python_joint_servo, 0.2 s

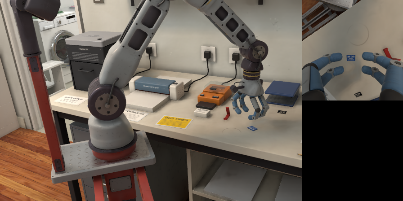R joints 92 30 109 -2 45 -108, 292 -508 58, -2 6 -100, 96 29 0, 42, tips 18 -30 131, 18 29 130, -18 29 131, -18 -29 130. Torso joints 283. Base. Camera -735 26 633, 91 -15 -39, -20 -97 -9
arm.servo_j([1.607, 0.516, 1.897, -0.030, 0.790, -1.883])
arm.gripper.move(0.042)
arm.move_thumb(0.018, -0.030, 0.131)
arm.move_index(0.018, 0.029, 0.130)
arm.move_middle(-0.018, 0.029, 0.131)
arm.move_ring(-0.018, -0.029, 0.130)
torso.move(0.283)
base.move(0.000, 0.000, 0.000)

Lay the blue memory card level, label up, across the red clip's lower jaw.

arm.servo_j([1.621, 0.548, 1.919, -0.023, 0.722, -1.887])
arm.move_index(0.018, 0.028, 0.130)
arm.move_middle(-0.018, 0.030, 0.131)
